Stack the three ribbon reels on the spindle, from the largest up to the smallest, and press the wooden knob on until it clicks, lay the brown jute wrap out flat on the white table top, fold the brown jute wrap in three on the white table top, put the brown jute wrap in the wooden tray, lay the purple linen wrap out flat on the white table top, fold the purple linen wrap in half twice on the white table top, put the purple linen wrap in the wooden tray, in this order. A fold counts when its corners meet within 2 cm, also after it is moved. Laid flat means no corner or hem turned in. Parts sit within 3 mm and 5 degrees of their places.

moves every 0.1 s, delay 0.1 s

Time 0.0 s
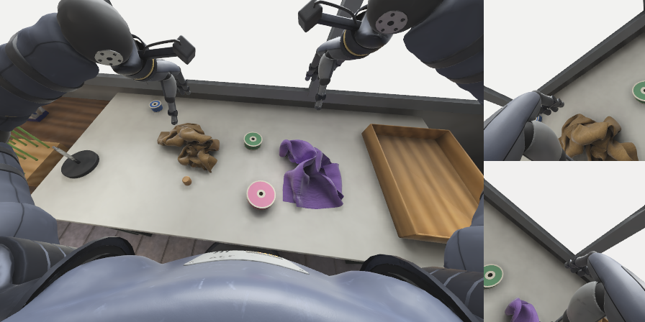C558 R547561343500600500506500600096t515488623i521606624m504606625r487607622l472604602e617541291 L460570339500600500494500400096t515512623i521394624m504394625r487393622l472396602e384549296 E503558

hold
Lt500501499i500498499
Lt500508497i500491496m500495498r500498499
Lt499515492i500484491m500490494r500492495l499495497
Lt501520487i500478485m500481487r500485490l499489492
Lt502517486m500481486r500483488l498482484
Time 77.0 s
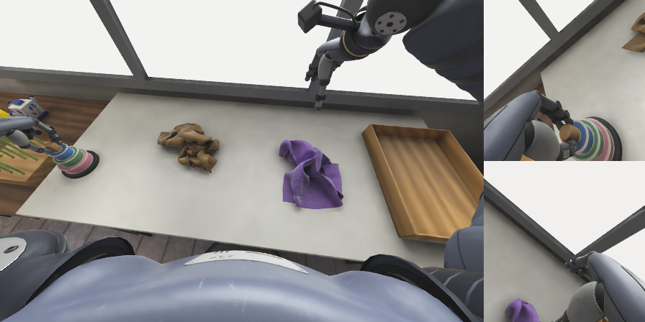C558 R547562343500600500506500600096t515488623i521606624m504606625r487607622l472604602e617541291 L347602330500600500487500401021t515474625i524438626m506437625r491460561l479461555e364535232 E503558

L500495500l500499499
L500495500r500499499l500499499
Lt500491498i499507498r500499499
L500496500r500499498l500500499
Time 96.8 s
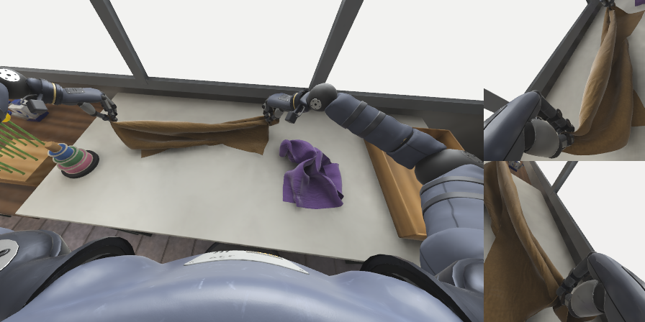C558 R527613371484597516431477569000t509545622i518549624m505558624r487552622l472552609e611575291 L383604363508599507430511430000t514462625i522450626m505451625r488453622l473451610e366556265 E503558

R502532538498504497500 L505523519496492504500
R500528532 L504518515496493505500
R500521523499501499500 L503512511496494504500
R500511512 L501505505
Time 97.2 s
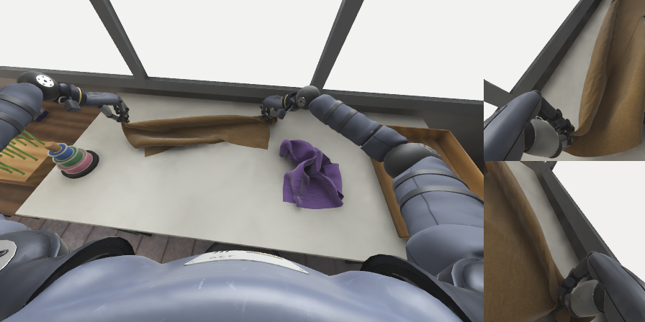C558 R528626385488598513433482572000t510545622i518549624m504559624r487552622l472552609e599579298 L385613370501600502438502422000t514462625i522450626m505451626r488453622l473451610e370561273 E503558

L501501501499499501500
hold
R501500500
hold
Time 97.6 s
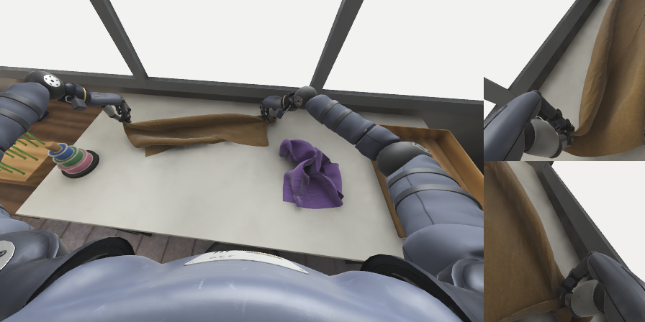C558 R528627388488598513433482572000t509545622i518549624m504559624r487552622l472552609e596580300 L385614371500600500440500420000t514462625i522450626m505451626r488453622l473451610e371562275 E503558

hold
hold
hold
hold
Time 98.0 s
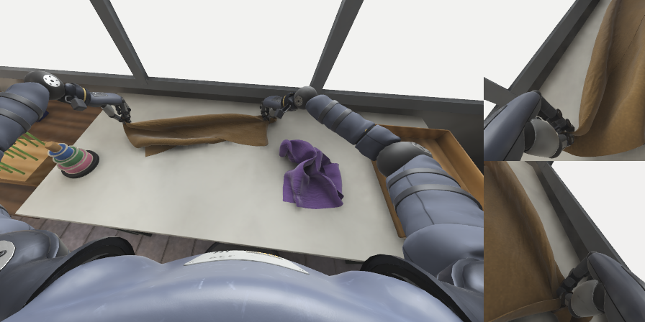C558 R528627388488598513433482572000t509545622i518549624m504559624r487552622l472552609e596580300 L385614371500600500439500420000t514462625i522450626m505451626r488453622l473451610e371562275 E503558

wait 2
Rt508522490i502488495m500495498l500501500
Rt507510495i503497498m500501499r500507501l499507501
Rt506486502i502515502m500513501r500519501l498516502
Rt505468503i501528502m500519501r500524501l500523501
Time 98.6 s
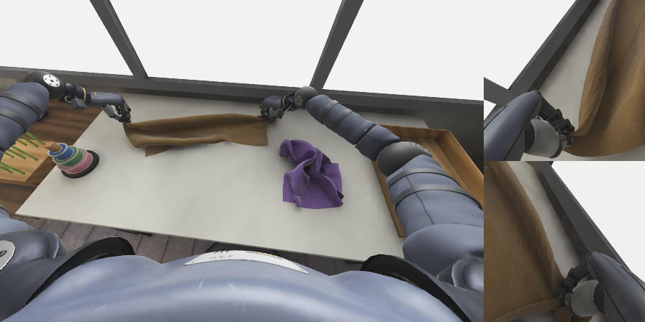C558 R528628388488598513433482572000t510547622i520549624m504560625r487553622l472554610e596580300 L385614371500600500439500420000t514462625i522450626m505451626r488453622l473451610e371562275 E503558

Rt504467503i501526501m500517501r501517499l500519500
Rt501472501i500527499m500511500r501511499l501510499
Rt500480500i500511499m500504500r500507499l501508498
Rt500485499i500503500r500505500
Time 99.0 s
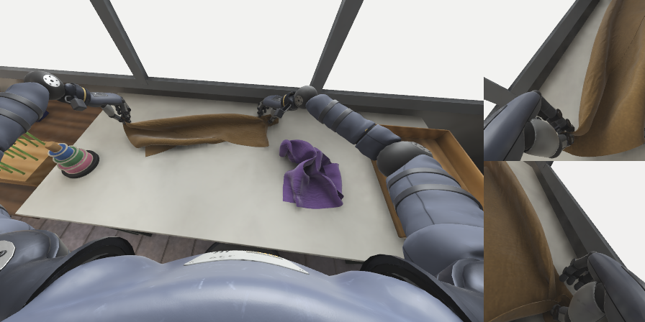C558 R528627388488598513433482572044t515519624i521578625m504579626r488576622l472577611e596580300 L385614371500600500439500420000t514462625i522450626m505451626r488453622l473451610e371562275 E503558

Rt500488499
Rl500502500
Ri500499500
Rt499495501
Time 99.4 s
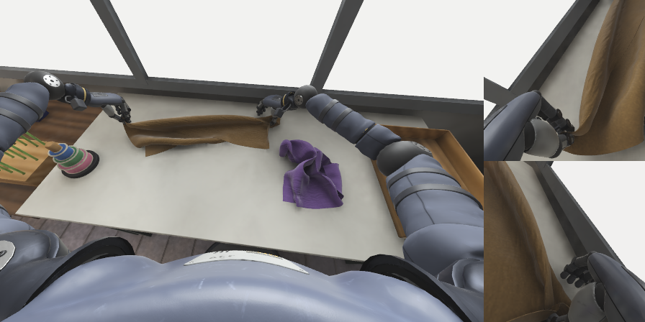C558 R528627388488598513433482573057t516509623i521581625m504580626r488581622l472583609e596579300 L385614371500600500439500420000t514462625i522450626m505451626r488453622l473451610e371562275 E503558

Rt499497501
Rt499498501
Rt499499501
Rt499499501
Rt499500501
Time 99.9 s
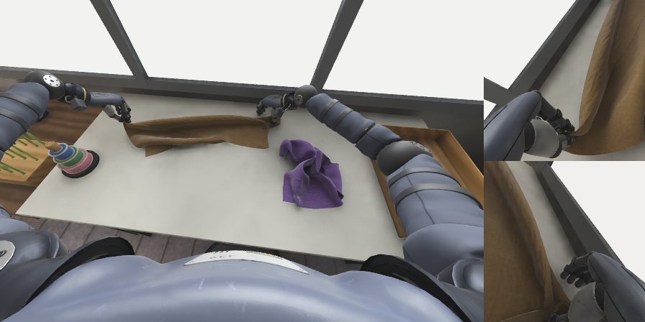C558 R527626388488598513433482573056t515509624i521581625m504580626r488581622l472583609e596579300 L385614371500600500439500420000t514462625i522450626m505451626r488453622l473451610e371562275 E503558

hold
R501502500t499501500e502497500
R501489500
R500474499t499501500
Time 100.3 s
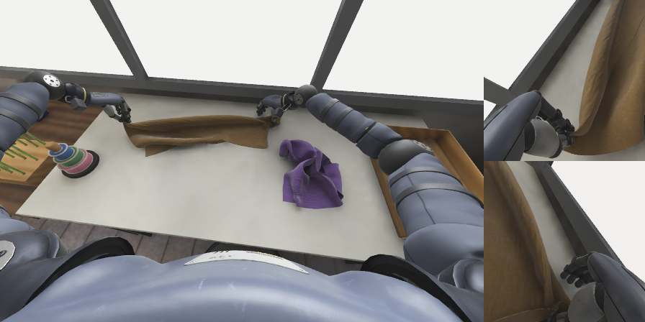C558 R528626388489599513433483573055t515511625i521581625m504580626r488581622l472583609e596579300 L385614371500600500439500420000t514462625i522450626m505451626r488453622l473451610e371562275 E503558

R496468492500503500500t500502500
R493473485499507499500
R493485483498512499500
R493494484497515499500
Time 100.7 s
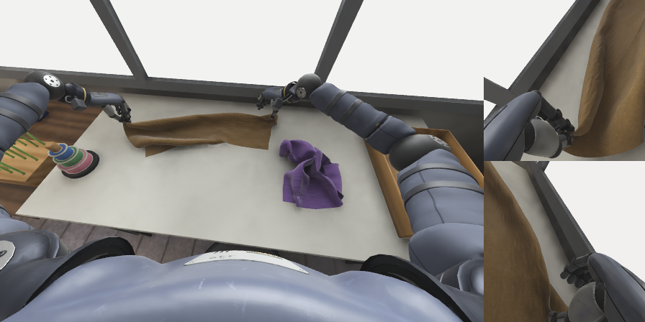C558 R526614383490599513439484578053t515512625i521581625m504580626r488581622l472583609e600574300 L385614371500600500439500420000t514462625i522450626m505451626r488453622l473451610e371562275 E503558

R492499483496517499500
R491500481496517499500
R490500480496517499500
R491501479497517499500
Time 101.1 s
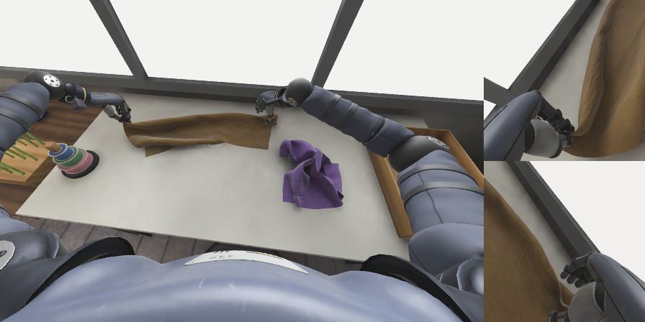C558 R523614375494599510460489591053t515513625i521581625m504580626r488581622l472583609e600575300 L385614371500600500439500420000t514462625i522450626m505451626r488453622l473451610e371562275 E503558

R490502479497517499500e492502504
R490502479496517499500
R491501479496517499500
R491502479496516499500
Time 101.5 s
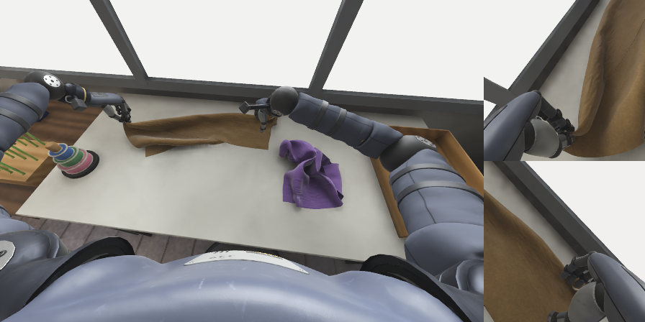C558 R518614366498600506485494599053t515513625i521581625m504580626r488581622l472583609e596576301 L385614371500600500439500420000t514462625i522450626m505451626r488453622l473451610e371562275 E503558

R491501480497515498500
R492501482497514498500
R493501486497511499500
R496500491498507500500
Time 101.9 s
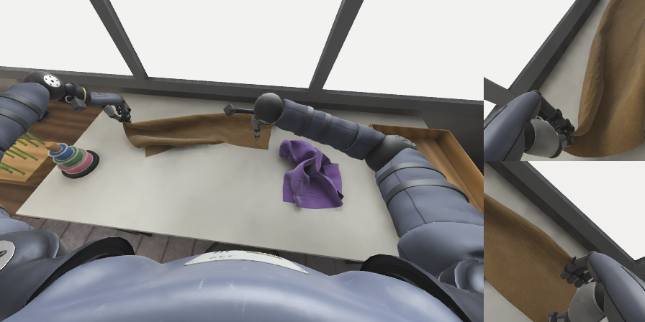C558 R515615357500600501508499600053t515513625i521581625m504580626r488581622l472583609e589579304 L385614371500600500439500420000t514462625i522450626m505451626r488453622l473451610e371562275 E503558

R498500495499504500500
hold
hold
hold
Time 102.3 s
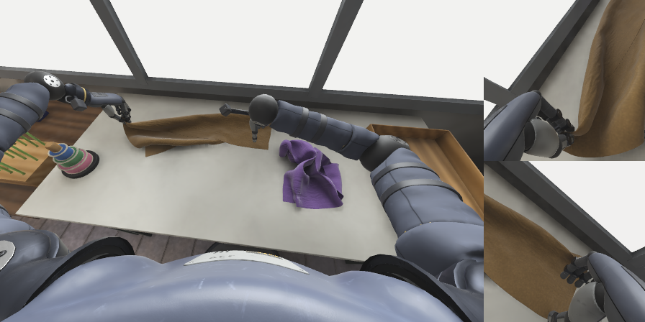C558 R514615356500600500513500599053t515513625i521581625m504580626r488581622l472583609e587580305 L385614371500600500439500420000t514462625i522450626m505451626r488453622l473451610e371562275 E503558

R501512498500502500500
R502524495500504500500
R501527494500504500500
R501523496500503500500e499509496
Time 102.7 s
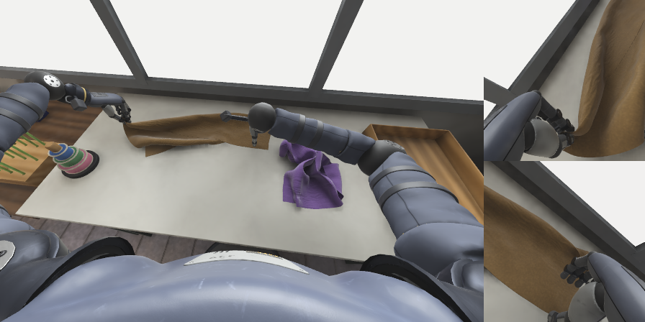C558 R514622354500600500517500599053t515513625i521581625m504580626r488581622l472583609e586582303 L385614371500600500439500420000t514462625i522450626m505451626r488453622l473451610e371562275 E503558

R501520498e500506497
R501516499500501500500
R500509499
hold
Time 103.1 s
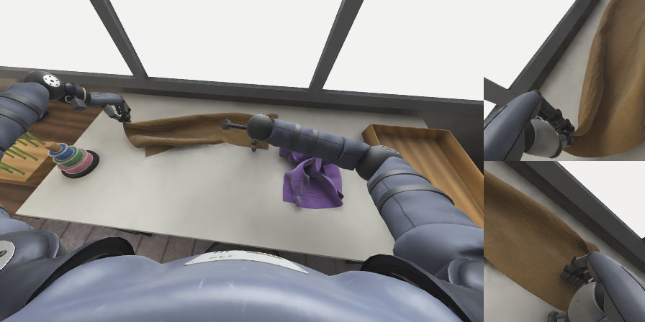C558 R515628354500600501519499598053t515513625i521580625m504580625r488581622l472583609e586586302 L385614371500600500439500420000t514462625i522450626m505451626r488453622l473451610e371562275 E503558

hold
Rt501501499
hold
Rt501504500i500496500m500496500r500496500l500496500
Rt500505500i500495500m500495500r500495500
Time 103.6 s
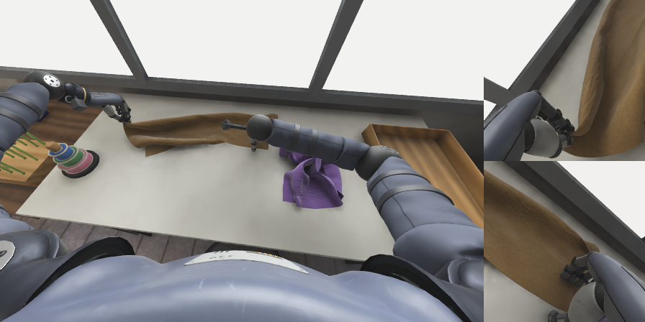C558 R515628354500600501520499598052t515513624i521580625m504580625r488581622l472583609e586586302 L385614371500600500439500420000t514462625i522450626m505451626r488453622l473451610e371562275 E503558

Rr500495500l500496500
Rt500505500i500495500m500496500r500495500l500496500
Ri500495500m500496500r500495500l500496500
Rt500505500i500495500m500496500r500495500l500496500
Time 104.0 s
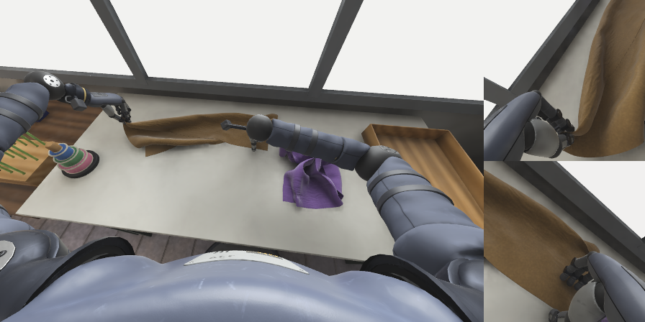C558 R514628354500600501519499598045t515516624i521576625m504575625r488574622l472577609e586586302 L385614371500600500439500420000t514462625i522450626m505451626r488453622l473451610e371562275 E503558

Ri500495500m500496500r500495500l500496500
Rt500505500i500495500m500496500r500495500l500495500
Rt500505500i500495500m500496500r500495500l500495500
Rt500505500i500495500m500496500r500495500l500495500
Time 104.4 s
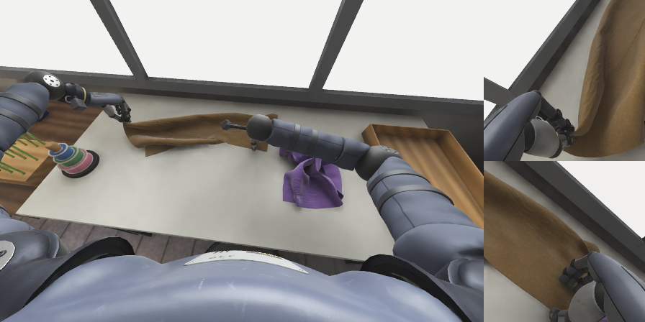C558 R514628354500600501519499598038t514518624i521572625m504570625r488568622l472572609e586586302 L385614371500600500439500420000t514462625i522450626m505451626r488453622l473451610e371562275 E503558

Rt501506500i500495500m500496500r500495500l500495500
Rt501506500i500495500m500496500r500495500l500495500
Rt501506500i500495500m500496500r500495500l500495500
Rt500507499i500495500m500496500r500494500l500494500
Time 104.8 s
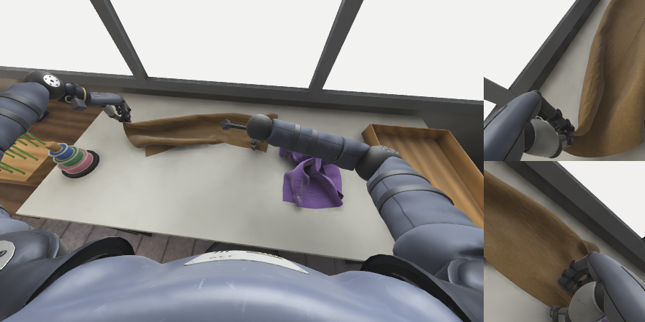C558 R514628354500600500519500598030t515521625i521567625m504565625r488562622l472566609e586586302 L385614371500600500439500420000t514462625i522450626m505451626r488453622l473451610e371562275 E503558

Rt500507499i500495500m500496500r500494500l500494500
Rt500507499i500495500m500496500r500494500l500494500
Rt500505500i500495500m500496500r500494500l500494500
Rt500504500i500495500m500496500r500494500l500494500
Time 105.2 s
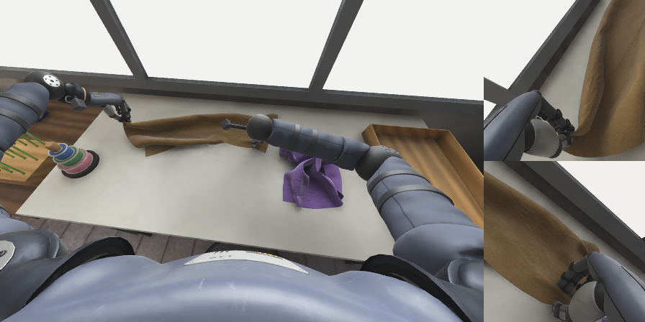C558 R514628354500600501520499598018t515527624i521561625m504560625r488555622l472558609e586586302 L385614371500600500439500420000t514462625i522450626m505451626r488453622l473451610e371562275 E503558

Rt500504500i500496500m500496500r500494500l500494500
Rt500505500i500496500m500496500r500495499l500494500
Rt500505500i500496500m500496500
Rt500506500i500496500m500496500l501497500
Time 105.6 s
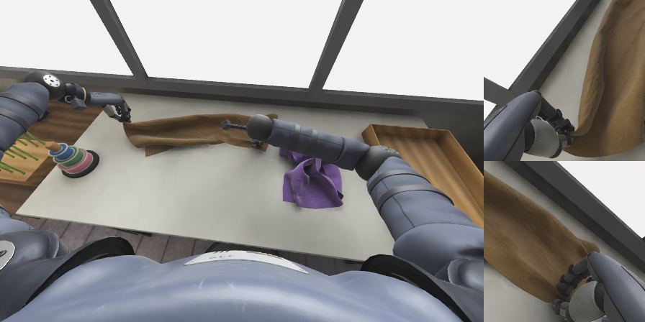C558 R514628354500600501519499598010t515530624i521556625m504555625r488548622l472551610e586586302 L385614371500600500439500420000t514462625i522450626m505451626r488453622l473451610e371562275 E503558

Rt500507500i500495500m500496500
Rt500508500i500495500m500496500
Rt500509499i500495499m500496500
Rt500510499i500495499m500496500
